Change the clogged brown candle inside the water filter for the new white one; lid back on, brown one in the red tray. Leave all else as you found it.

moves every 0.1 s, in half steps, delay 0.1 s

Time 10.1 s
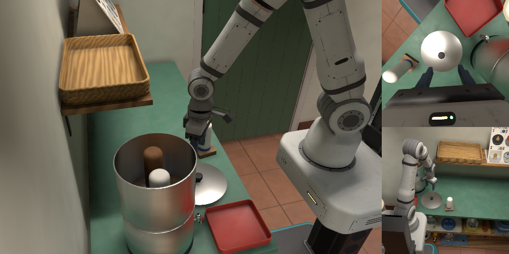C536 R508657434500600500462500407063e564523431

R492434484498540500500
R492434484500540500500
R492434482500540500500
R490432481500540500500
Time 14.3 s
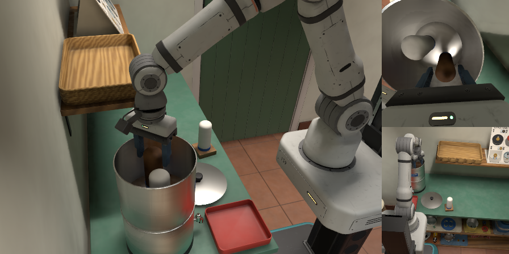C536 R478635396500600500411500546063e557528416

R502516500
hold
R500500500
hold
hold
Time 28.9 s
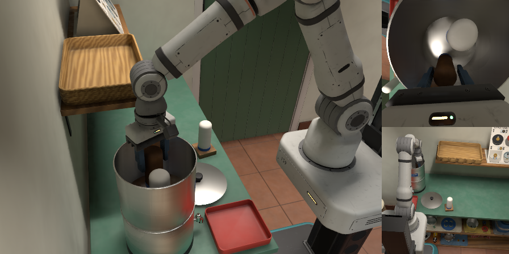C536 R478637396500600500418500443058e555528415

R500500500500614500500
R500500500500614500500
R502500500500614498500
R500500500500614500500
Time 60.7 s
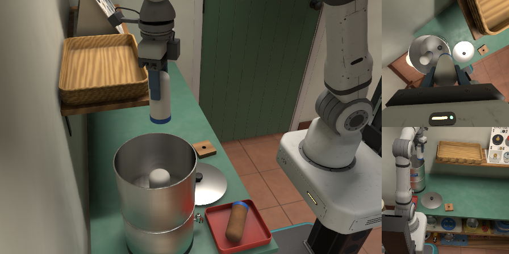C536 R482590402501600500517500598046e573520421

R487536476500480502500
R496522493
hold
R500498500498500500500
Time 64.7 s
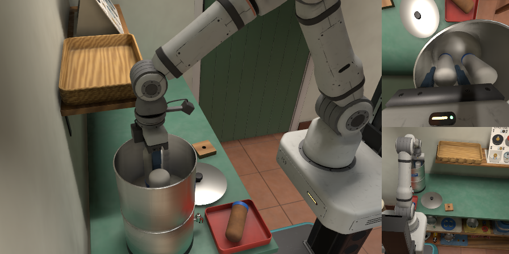C536 R478637396500600501526501403046e556528415

R500502500498614500500
R500502500498614500500
R500502500498614500500
R500502500498614500500
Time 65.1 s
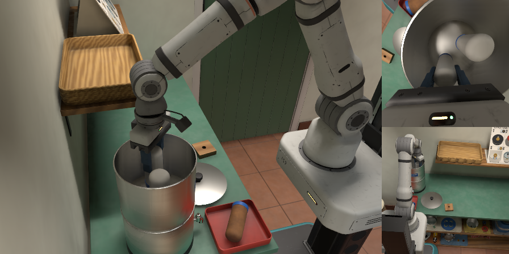C536 R478637396500600501449501414046e555528415

R500502500498614500500
R500500500498616500500
R500500500500610500500
R500500500500586500500
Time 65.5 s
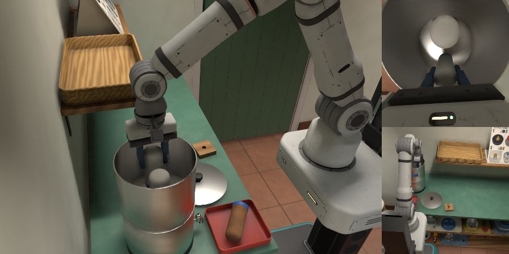C536 R478637396500600501403501476046e555529415

R500500500500556500500
R500500500500528500500
hold
hold
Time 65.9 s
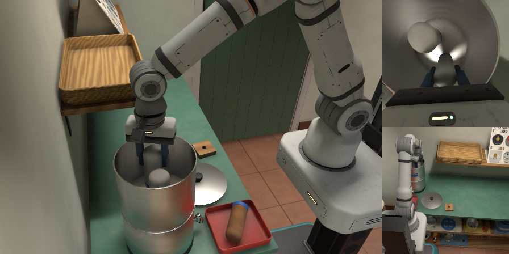C536 R478637396500600500401500511046e555529415

R500502500500500500512
R500502500500496500500
R500500500500488500500
R500498500500478502500
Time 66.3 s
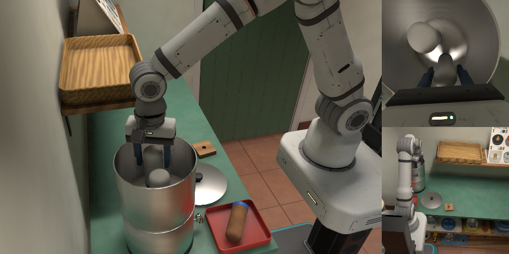C536 R478637396500600500400500509058e555529415

R500498500500460502500
R500498500500438500500
R500500500500414500500
R500500500500396500500
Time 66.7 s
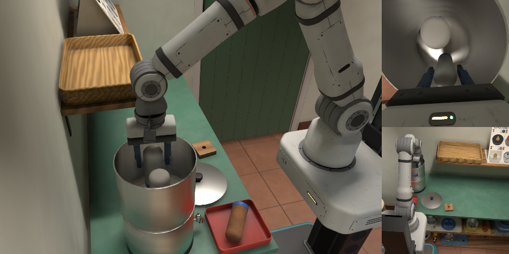C536 R478637396500600500401500483058e555528415

R502500500500386500500
R500498500500382500500
R500500500500382500500
R500500502500384500500
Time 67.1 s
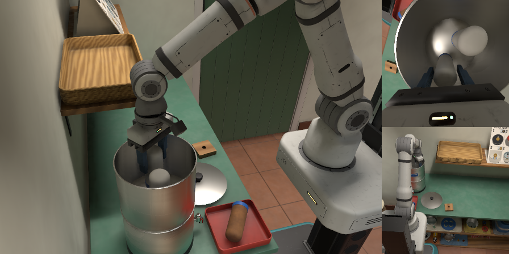C536 R478637396500600500449500414058e555528415

R502500500500384500500
R500500500500382500500
R500500500500382500500
R500500500500384500500
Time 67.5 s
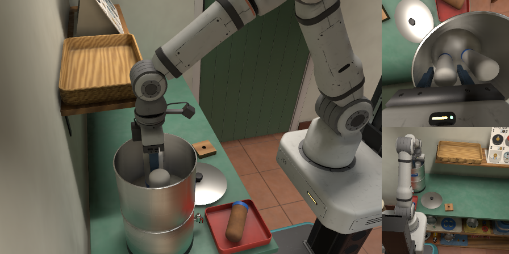C536 R478637396500600500528500404058e555528415

R500500500500384502500
R500498500500382502500
R500498500502382500500
R500500500502384500500
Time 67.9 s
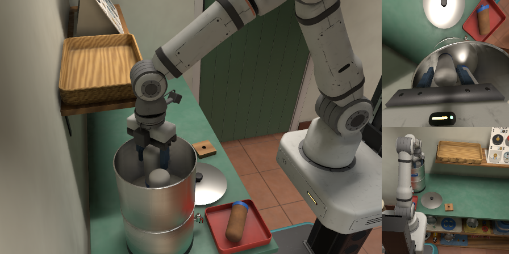C536 R478637396500600500589500454058e555528415

R500500500500384500500
R502500500500384500500
R502500500500382500500
R500500500500382502500
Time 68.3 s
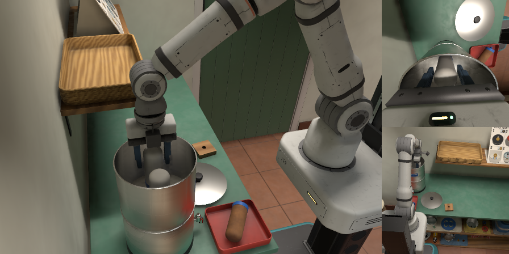C536 R478637396500600500597500523058e555529415

R500500500500384500500
R500498500500388500500
R500500500500412500500
R500500500500442500500
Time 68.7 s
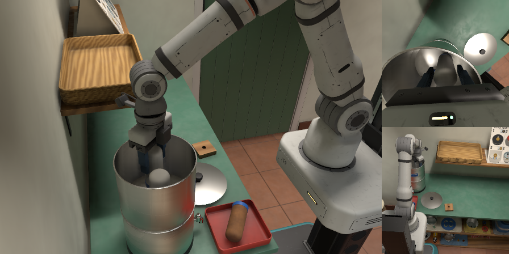C536 R478637396500600500543500590058e555529415

R500500500500472500500
hold
hold
hold
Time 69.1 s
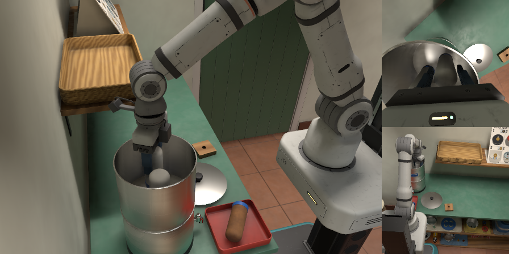C536 R478637396500600500525500597058e555529415

R502500500500502500460
R502500500500504500460
R500500500500510500460
R500500500500522500460
R500500500500542500490
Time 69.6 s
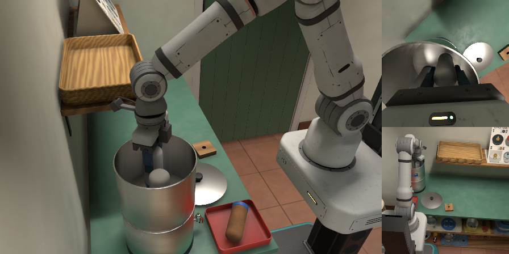C536 R478637396500600500530500595047e555529415

R500500500500562500490
R500500500500584500490
R500500500500602500500
R500500500500610500500
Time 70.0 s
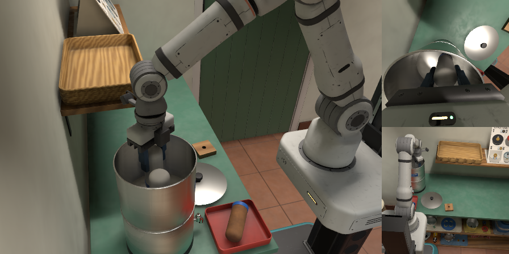C536 R478637396500600500571500571047e555529415

R500500500500612500500
R500500500500612500500
R500500500500614500500
R500500500500614500500
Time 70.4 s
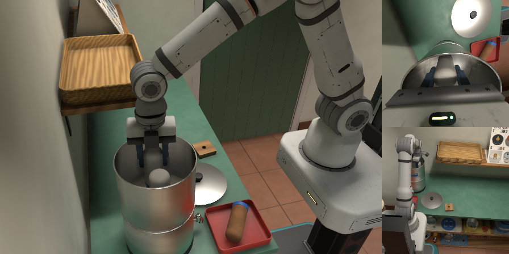C536 R478637396500600500599500510047e555529415

R500500500500612500500
R500498500500612500500
R500498500500612500500
R500498500500614500500
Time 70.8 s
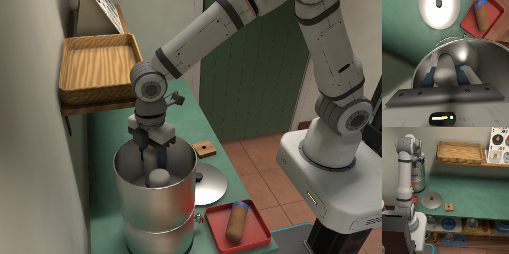C536 R478637396500600500571500430047e555529415

R500498500500614500500
R500498500500612500500
R500498500500612500500
R500498500500612500500
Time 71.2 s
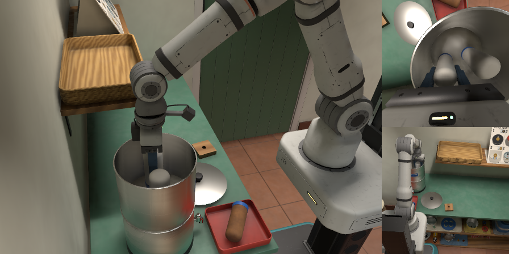C536 R478637396500600500501500400047e555529415

R500498500498614500500
R500498500498614500500
R500498500498612500500
R500498500498612500500
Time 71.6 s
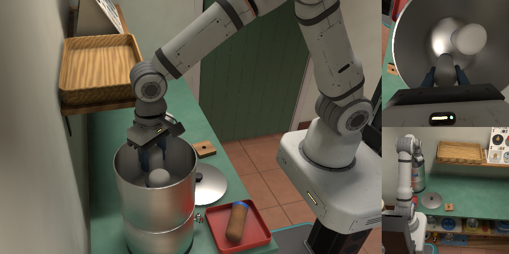C536 R478637396500600501429500429047e555529415

R500498500498612500500
R500498500498614500500
R500498500498608500500
R500498500498584500500
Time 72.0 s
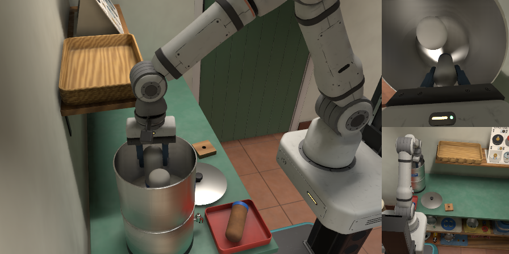C536 R478637396500600501400500500047e555529415

R500498500498556500500
R500498500500528500500
hold
R500498500498502500500
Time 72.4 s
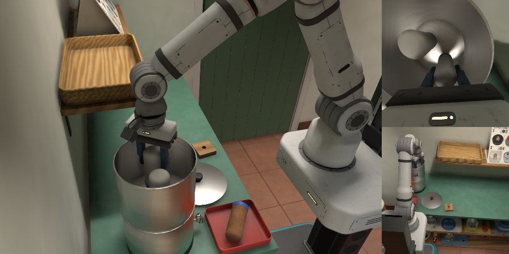C536 R478637396500600501406500534047e555529415

hold
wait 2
R500498500500498500512
R500498500500496500500
R500498500498490500500
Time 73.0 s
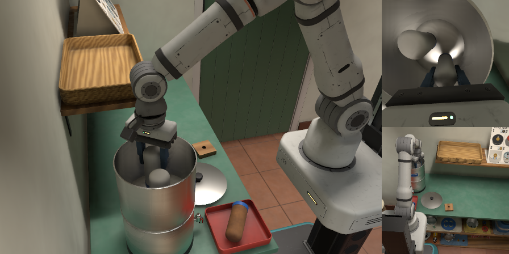C536 R478637396500600501406500534049e555529415

R500500500498480500500
R500500500500460500500
R500500500500438500500
R502500500500414500500
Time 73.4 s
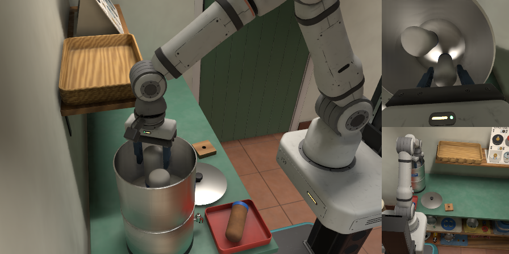C536 R478637396500600500402500520059e555529415

R502500500500398500500
R500500500500390500500
R500500500500388500500
R500500500500388500500
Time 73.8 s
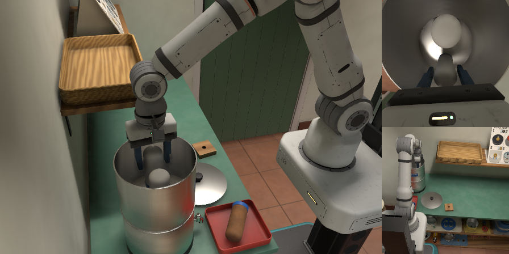C536 R478637396500600500411500455059e555529415

R500500500500386500500
R500500500500386500500
R500500500500388500500
R502500500500388500500
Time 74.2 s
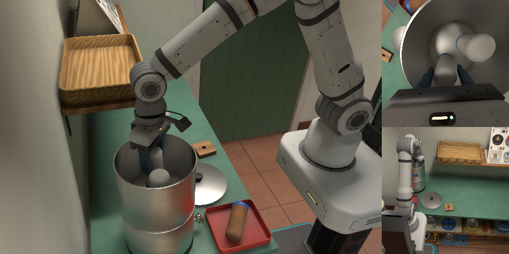C536 R478637396500600500469500405059e555529415

R502498500500388500500
R500498500500388500500
R500500500500388502500
R500500500500386502500
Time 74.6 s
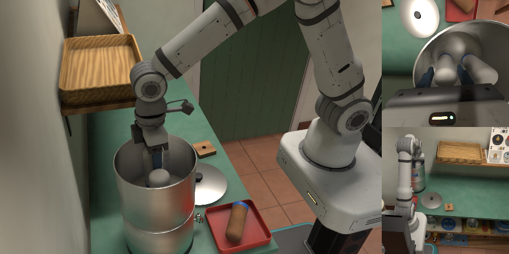C536 R478637396500600500545500411059e555529415

R500500500500386500500
R500498500500388500500
R500500500500388500500
R500500500500388500500
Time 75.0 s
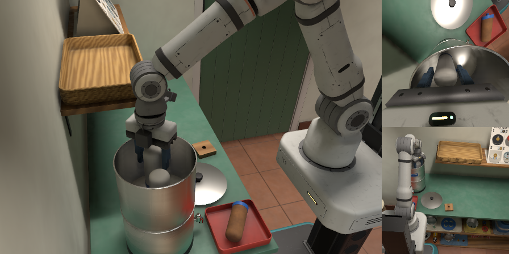C536 R478637396500600500595500469059e555529415

R500500500500388500500
R500500500500388500500
R502498500500388502500
R500498500500386502500
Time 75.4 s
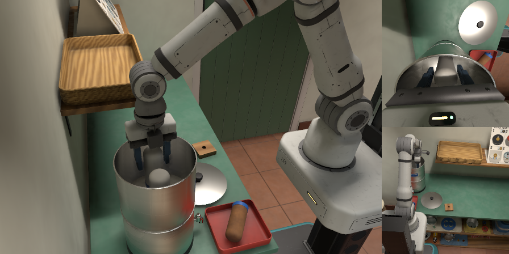C536 R478637396500600500593500536059e555529415

R500500500500392502500
R500500500500416500500
R502500500500444500500
R500500500500472500500
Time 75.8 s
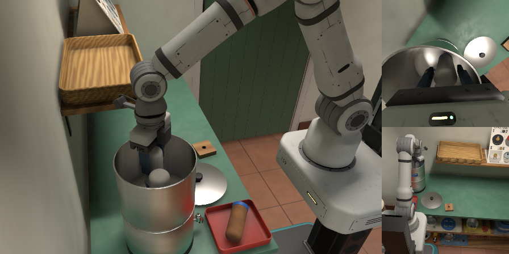C536 R478637396500600500538500593059e555529415

R500500500
hold
hold
R500500500500502500460
R500500500500504500460
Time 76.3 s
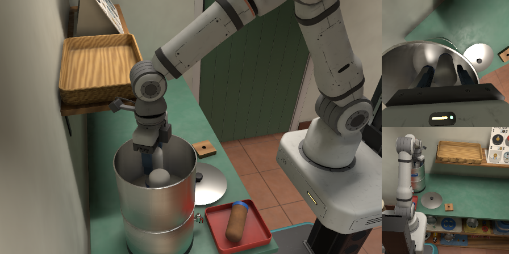C536 R478637396500600500526500597059e555529415

R500500500500510500460
R500500500500520500460
R500500500500540500490
R500500500500562500490
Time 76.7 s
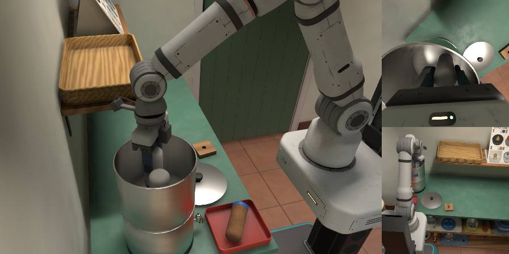C536 R478637396500600500533500595047e555529415

R500500500500586500490
R500500500500602500500
R500500500500610500500
R500500500500612500500
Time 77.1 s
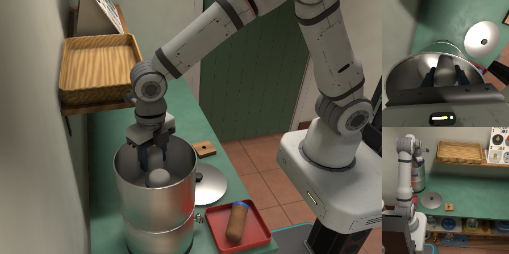C536 R478637396500600500571500571047e555529415

R500500500500612500500
R500500500500612498500
R500500500500614498500
R500500500500614498500
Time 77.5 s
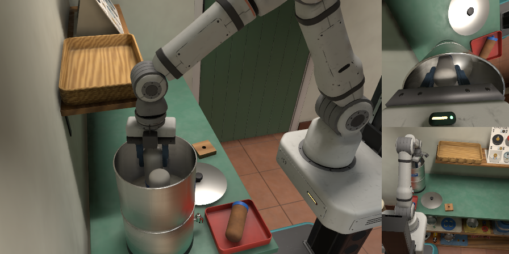C536 R478637396500600500600500491047e555528415

R500500500499612498500
R500500500498612500500
R500500500498614500500
R500500500498614500500
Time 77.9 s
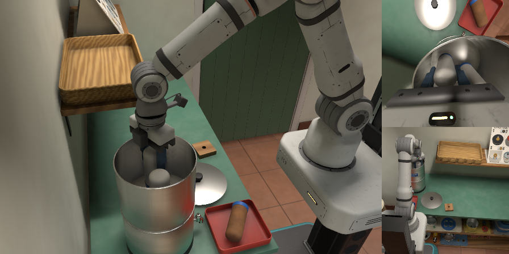C536 R478637396499600500571501430047e555528415

R500500500498612500500
R500498500498612500500
R500498500498612500500
R500498500498614500500
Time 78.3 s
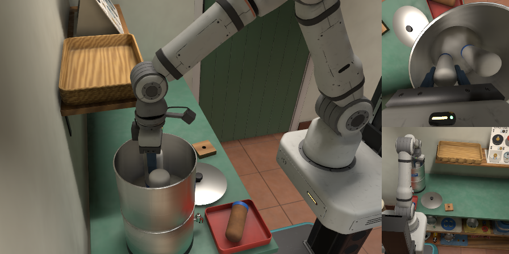C536 R478638396500600501491501400047e555529415

R500498500498614500500
R500498500498612500500
R500498500498612500500
R500498500498612501500
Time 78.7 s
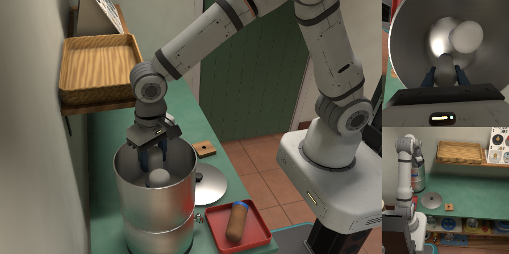C536 R478638396500600501423501436047e555529415

R500498500498614501500
R500498500498608501500
R500498500498584501500
R500500500500556502500
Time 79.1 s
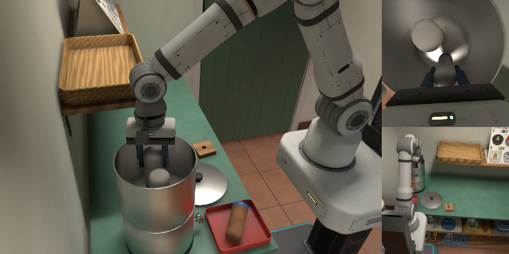C536 R478638396501600501400501509047e555529415

R500500500500528502500
hold
R500500500500502502500
hold
